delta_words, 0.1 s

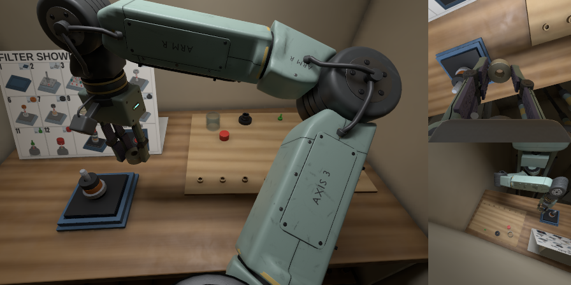R -171 313 303, 1 100 0, 96 -1 -28, 36. Base. Head -3 43. Camera 463, 0 69 73, 100 0 0

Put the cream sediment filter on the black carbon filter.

R left 59 up 10 near 15 tipleft 1 close 4 B500500500
